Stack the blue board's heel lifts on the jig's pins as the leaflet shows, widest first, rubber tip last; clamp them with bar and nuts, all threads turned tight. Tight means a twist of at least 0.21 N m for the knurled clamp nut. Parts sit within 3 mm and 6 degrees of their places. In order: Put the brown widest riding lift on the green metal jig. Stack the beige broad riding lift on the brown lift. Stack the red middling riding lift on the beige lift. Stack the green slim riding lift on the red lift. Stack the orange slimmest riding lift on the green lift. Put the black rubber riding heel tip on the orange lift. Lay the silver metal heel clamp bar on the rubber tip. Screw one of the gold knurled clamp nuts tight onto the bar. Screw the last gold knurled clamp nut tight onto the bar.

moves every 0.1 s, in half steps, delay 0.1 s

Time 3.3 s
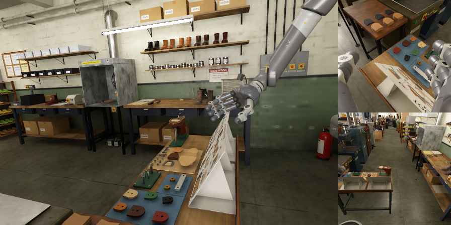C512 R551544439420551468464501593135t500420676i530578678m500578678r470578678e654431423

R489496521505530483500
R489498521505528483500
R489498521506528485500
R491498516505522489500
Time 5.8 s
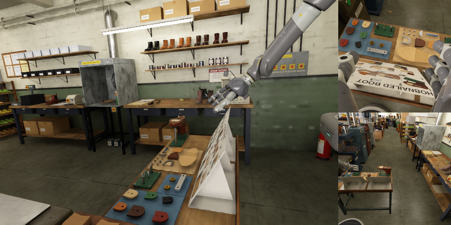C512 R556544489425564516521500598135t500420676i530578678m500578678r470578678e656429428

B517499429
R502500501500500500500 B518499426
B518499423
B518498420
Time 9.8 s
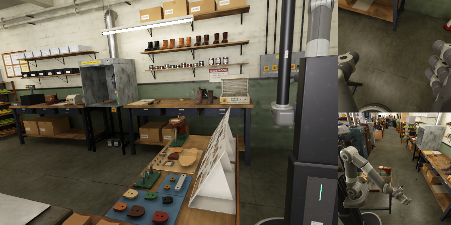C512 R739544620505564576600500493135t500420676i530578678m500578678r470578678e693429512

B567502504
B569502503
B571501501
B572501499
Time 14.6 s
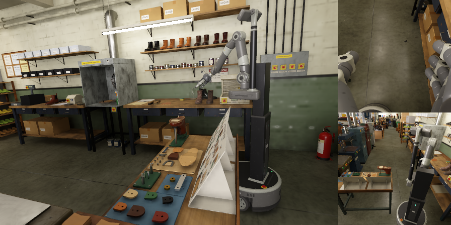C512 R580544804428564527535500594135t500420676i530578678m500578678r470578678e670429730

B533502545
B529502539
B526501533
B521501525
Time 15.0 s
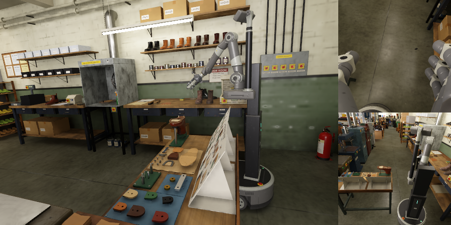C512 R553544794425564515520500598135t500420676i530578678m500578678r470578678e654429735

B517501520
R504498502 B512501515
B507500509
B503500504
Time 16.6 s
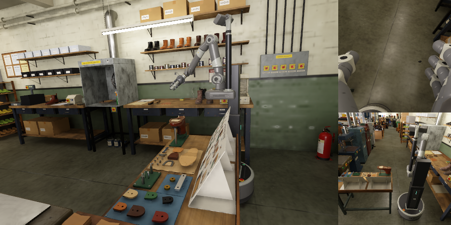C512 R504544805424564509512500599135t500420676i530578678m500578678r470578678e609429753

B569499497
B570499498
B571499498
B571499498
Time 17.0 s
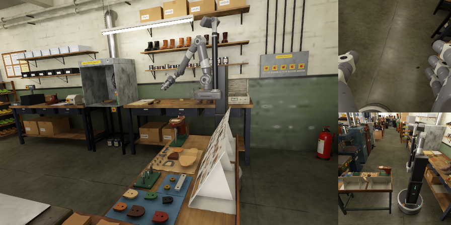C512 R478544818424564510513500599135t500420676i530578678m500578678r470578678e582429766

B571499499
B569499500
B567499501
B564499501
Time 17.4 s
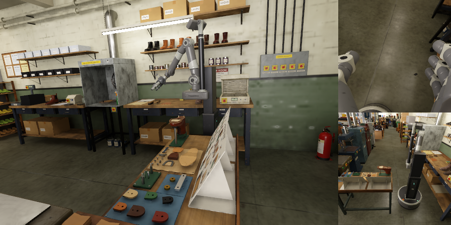C512 R450544833424564510514500599135t500420676i530578678m500578678r470578678e554429779

B560499501
B555499501
B551500502
B545500502
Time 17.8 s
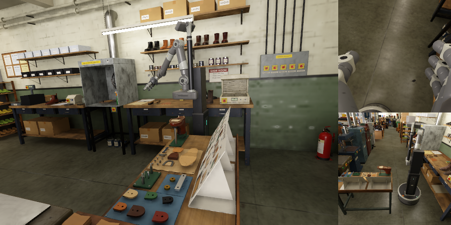C512 R426544845424564511514500599135t500420676i530578678m500578678r470578678e530429791

B539500500
B533500499
B526500500
B519500500
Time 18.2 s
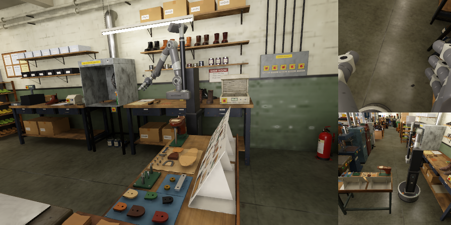C512 R409544853424564510514500599135t500420676i530578678m500578678r470578678e512429800

B512500500
hold
B502500501
B505500504
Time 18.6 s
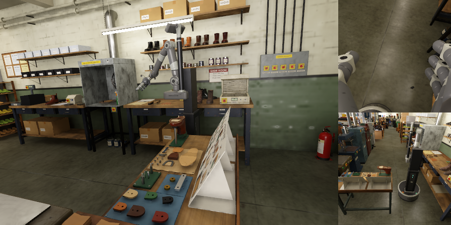C512 R404544854424564510514500599135t500420676i530578678m500578678r470578678e509429801

B509500508
B512500513
B515500517
B519500521
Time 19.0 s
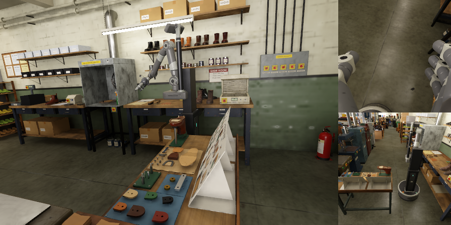C512 R399544852424564508511500599135t500420676i530578678m500578678r470578678e503429802

R498500499 B523500524
B526500528
B529500532
B533501536
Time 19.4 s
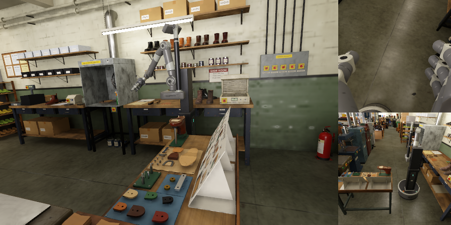C512 R387544847424564503505500600135t500420676i530578678m500578678r470578678e495429804

B536501539
B539501540
B542501544
B545502548
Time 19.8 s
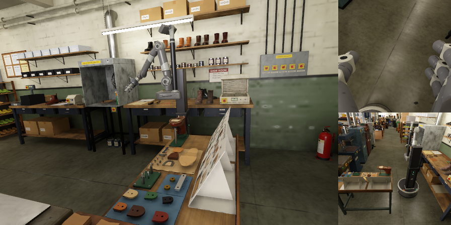C512 R366544836424564495493500600135t500420676i530578678m500578678r470578678e479429805

R499500497 B548502551
B551502553
B554503556
B556503559
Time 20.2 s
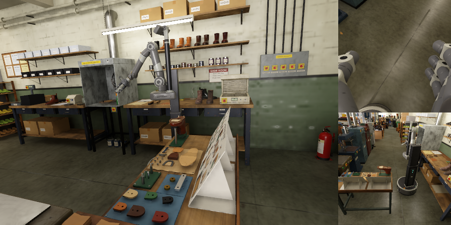C512 R337544815426564482476500597135t500420676i530578678m500578678r470578678e451429803

B558503560
B560504563
B562504565
B565504566
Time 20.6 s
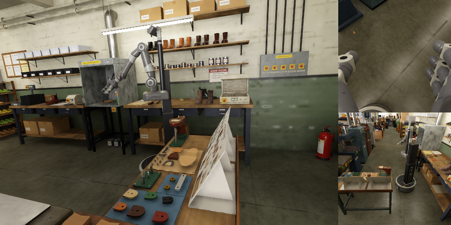C512 R314544790430564470461500592135t500420676i530578678m500578678r470578678e431429798

B567505568
B568505570
B569505569
B570505571
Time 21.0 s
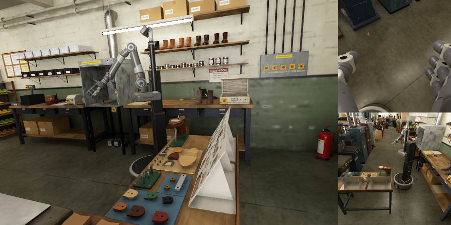C512 R288544748439564454440500580135t500420676i530578678m500578678r470578678e396429782

B572505573
B573505573
B574506575
B574506576
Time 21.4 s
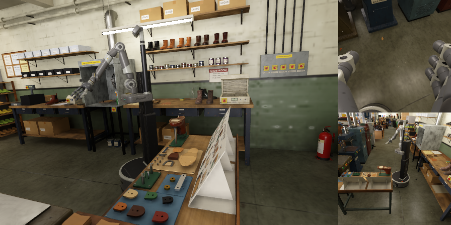C512 R274544710449564443425500566135t500420676i530578678m500578678r470578678e376429767

B574506574
B575506575
R501500498 B576506576
B576506576
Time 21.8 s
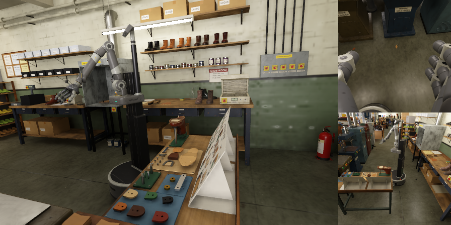C512 R268544661464564432412500547135t500420676i530578678m500578678r470578678e354429740

B575506576
B574506575
B573506574
B573506573
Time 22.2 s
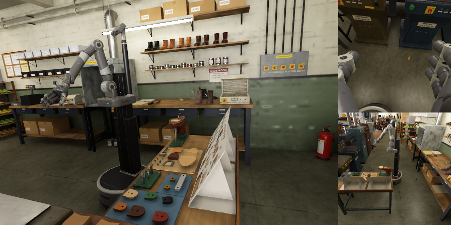C512 R274544611482564426403500524135t500420676i530578678m500578678r470578678e338429709

B573506572
B571505571
B570505569
B568505568
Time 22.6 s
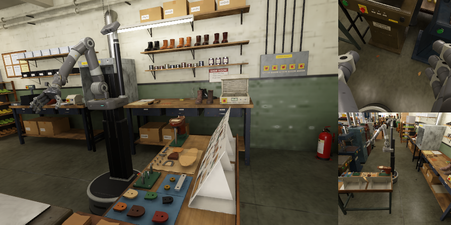C512 R293544561501564424400500498135t500420676i530578678m500578678r470578678e329429668

B567505566
B565505564
B564504562
B562504559
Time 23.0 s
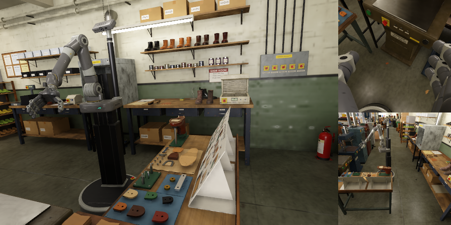C512 R319544524518564426403500477135t500420676i530578678m500578678r470578678e331429637

B559504558
B557504556
B555503552
B553503549
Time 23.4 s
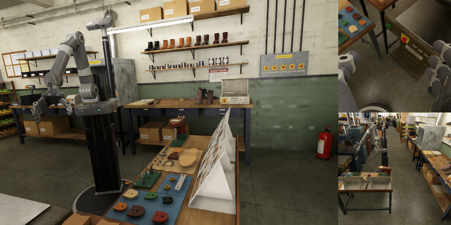C512 R344544500530564430408500461135t500420676i530578678m500578678r470578678e336429617

B550502547
R499498502 B547502543
B544502542
B541501539
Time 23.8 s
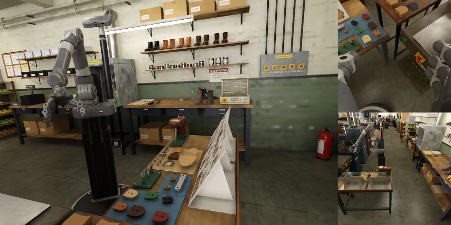C512 R375544479542564436416500445135t500420676i530578678m500578678r470578678e347429591

B538501535
B535501533
B532501531
B529501527
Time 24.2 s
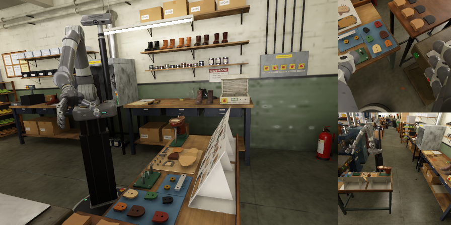C512 R394544470549564441423500437135t500420676i530578678m500578678r470578678e354429580

R498500499 B526500523
B522500519
B519500518
B516500516
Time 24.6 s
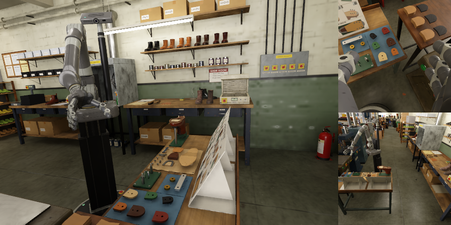C512 R411544463554564445428500430135t500420676i530578678m500578678r470578678e362429568

B512500513
R497500501 B508500510
B505500507
hold
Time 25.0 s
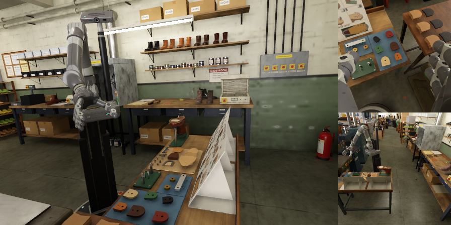C512 R417544460555564447431500428135t500420676i530578678m500578678r470578678e364429565

hold
hold
R498518506500494500500 B500500500
R497540512500488500500
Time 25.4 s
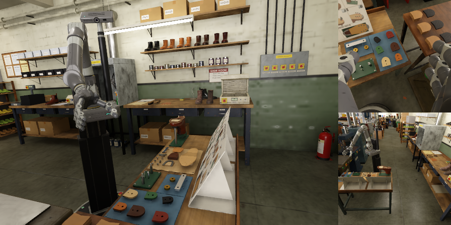C512 R418544460556564447431500428135t500420676i530578678m500578678r470578678e365429564

R497562518500482500500
R496576524500476500500
R495588528500472500500
R495592526500470500500
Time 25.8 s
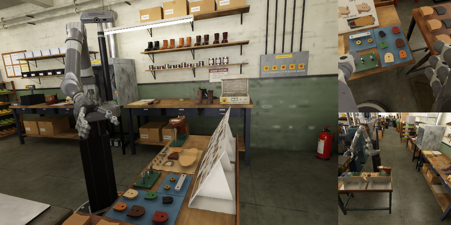C512 R417557465562565455441500419135t500420676i530578678m500578678r470578678e368432553

R495588526501472498500
R494578524501476498500
R496560520500480500500
R498540514500486500500
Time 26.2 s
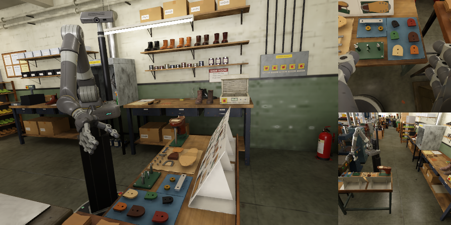C512 R416577471571564470461500408135t500420676i530578678m500578678r470578678e370443529

R499520506
hold
R499500502
hold
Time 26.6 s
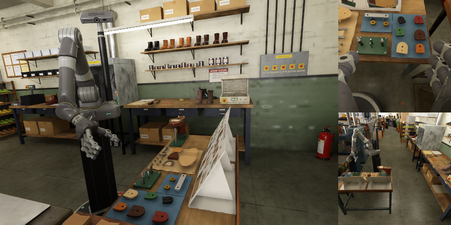C512 R416581472572564473465500406135t500420676i530578678m500578678r470578678e370445526

R502500496t500506500i500496500m500496500r500496500
R514500482497496501500t500514500i500489500m500489500r500489500
R527500466493492501500i500489500m500489500r500489500
R543500444488490502500i500489500m500489500r500489500
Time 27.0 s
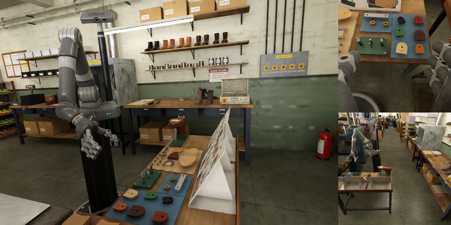C512 R417581471572564473466499406125t500425676i530573678m500573678r470573678e371445525

R552502429486490503500t500505500i500489500m500489500r500489500
R558508420486488503500t500504500i500489500m500489500r500489500
R560520419486488503500t500505500i500488500m500488500r500488500
R558538425484488502500t500507500i500488500m500488500r500488500
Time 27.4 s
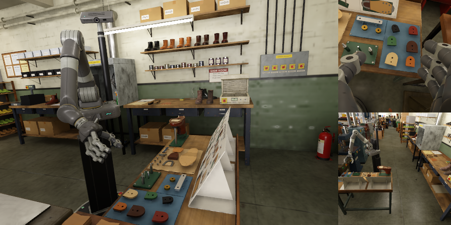C512 R429582456574563474475490404102t500434676i530559678m500559678r470559678e376450519

R554554429484488502500t500509500i500488500m500488500r500488500
R546570437486492503500t500510500i500489500m500489500r500489500
R540580443488494502500t500510500i500495500m500495500r500495500
R537584448488494502500t500510500i500496500m500496500r500496500
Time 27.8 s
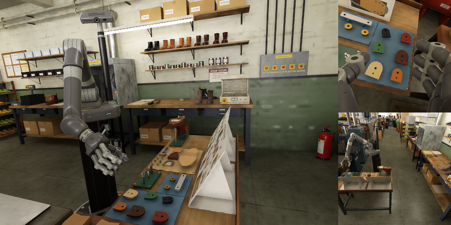C512 R440593441575561475484480403081t500442676i530546678m500546678r470546678e382465506

R538582451488492502500t500511500
R537578453488494502500t500502500i500497500m500497500r500497500
R532572455491496501500t500510499i500493499m500493499r500493499
R524558464493496501500t500501500i500499500m500499500r500499500
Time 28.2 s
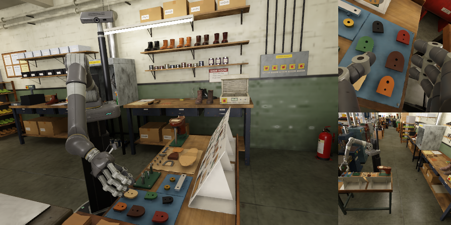C512 R449611430576560475491472404067t500452676i530542678m500542678r470542678e387484496

R515540476493498501500t500510498i500497499m500497499r500497499
R505518489496500500500t500501500i500503500m500503500r500503500
R501504498
R498500499
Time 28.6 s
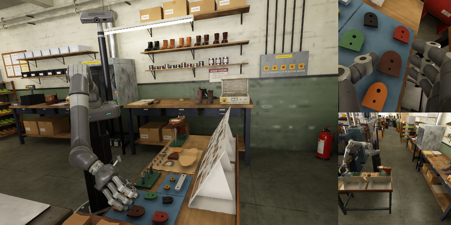C512 R453620424576559475494468405058t500458675i530539678m500539678r470539678e390495492

hold
hold
hold
R500514500
R501530498
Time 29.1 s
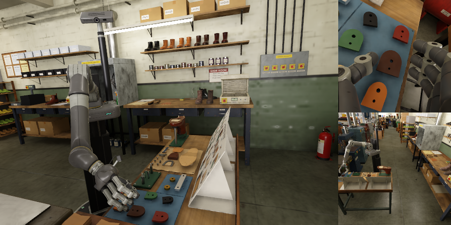C512 R453620424576559475493468405061t500457676i530541678m500541678r470541678e390495492

R500538496500498500500
R500536496
R497526497
R498514495
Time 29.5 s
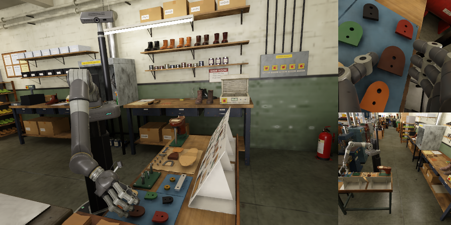C512 R453628423577560475494468405061t500457676i530541678m500541678r470541678e390502490

R498506495
hold
hold
R500502500500500500500
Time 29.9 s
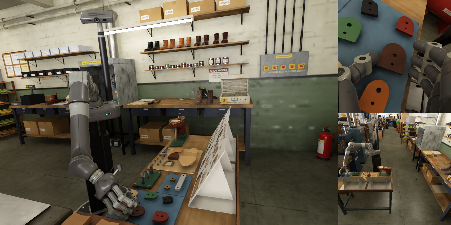C512 R453630422577559475494468405061t500457676i530541678m500541678r470541678e389504489

Rt500498501i500511501m500511501r500493501
Rt500497501r500495502
Rt500495500i500511500m500511500r500489498
Rt500494500i500511500m500511500r500489498
Rt500494500i500511500m500511500r500490498
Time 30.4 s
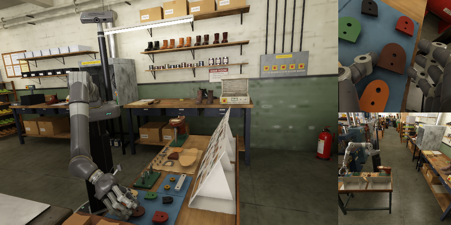C512 R453629422577559476494469405072t500456676i530551679m500551679r470535679e389504489

Rt500494500i500511499m500511499r500490497
Rt500495500i500509499m500509499r500490497
Rt500497500i500507500m500507500r500490497
Rt500500501r500490497
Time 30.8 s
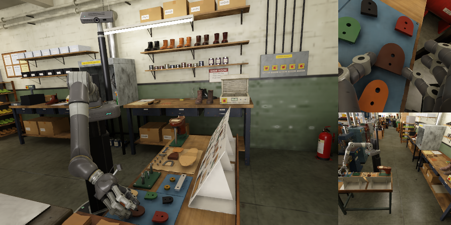C512 R453629422577559475494469405089t500453676i530565678m500565678r470524676e389504489

Rt500503501i500503501m500503501r500490497
Rt500506501i500504500m500504500
Rt500508500i500504500m500504500
Rt500510500i500504500m500504500
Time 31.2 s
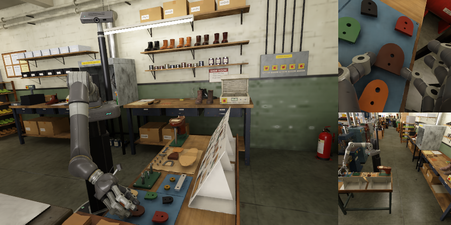C512 R452629422577559476494469405093t500453676i530569679m500569679r470523675e389504489

R501500503t500512499i500503500m500503500
R502480505t500513498i500503500m500503500
R503456514t500513497i500503500m500503500
R506444546t500511497i500503500m500503500r500489496
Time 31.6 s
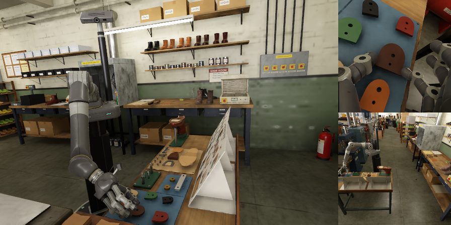C512 R453628423577559476494469405095t500455677i530573679m500573679r470525676e389502490

R508450577i500503500m500503500
R508464577501498503500
R506478563
R504484556
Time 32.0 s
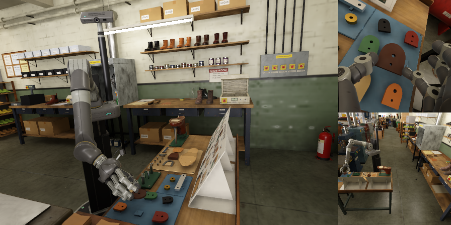C512 R454617436576560475494468405097t500457676i530577679m500577679r470526676e390487495

R505484554
R507484555502500501500
R506488557
R506490557
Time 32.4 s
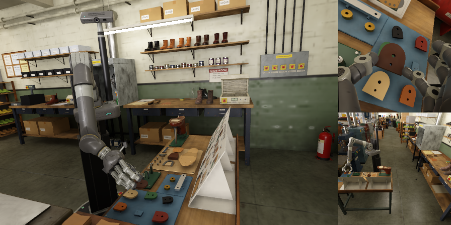C512 R455614448576561476495469405097t500457676i530577679m500577679r470526676e391480499

R504490556
R504492558502498501500
R506496557
R506498557
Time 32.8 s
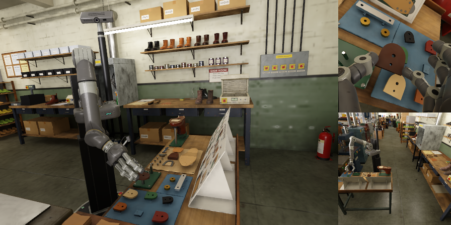C512 R456612461575561476495469405097t500457676i530577679m500577679r470526676e393474503

R505500561499500502500
R507502577
R508510588501500503500
R507524566e523514503
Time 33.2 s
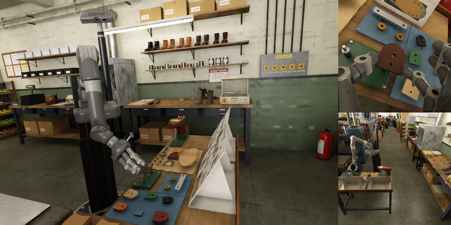C512 R457612475575562476495469405097t500457676i530577679m500577679r470526676e398472507

R502536531
R499526508
R499508502
hold
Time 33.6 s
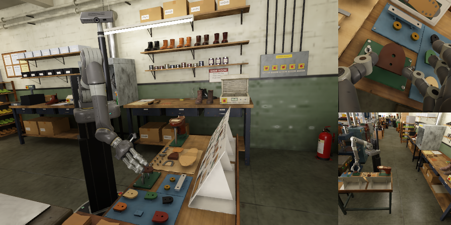C512 R458617484574563477496470405097t500457676i530577679m500577679r470526676e402475507

R500500500
hold
hold
R499502502
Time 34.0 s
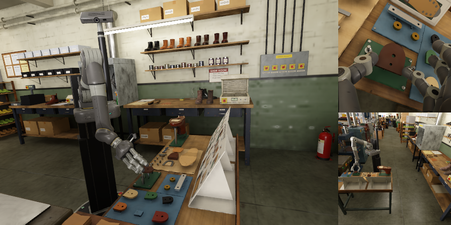C512 R458617485574563477496470405097t500457676i530577679m500577679r470526676e402476507

R501506503500504500500
R502510501
R502512501500502500500
R500514500
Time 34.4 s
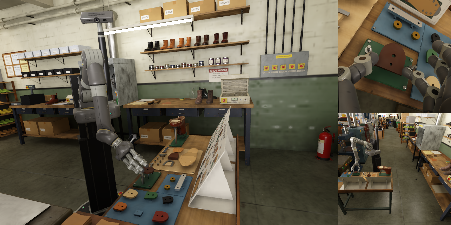C512 R458619485574563475494470405097t500457676i530577679m500577679r470526676e403477507

R498516499
R500510500
Rt500497501i500503500m500503500
Rt500496501
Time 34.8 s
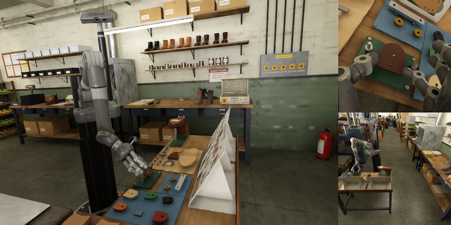C512 R458622485574563475494470405097t500457675i530577679m500577679r470526676e404479505

Rt500495502i500503500m500503500
R503504503i500503500m500503500
R503514503t500500501i500503500m500503500
R505524504t500503500i500503500m500503500
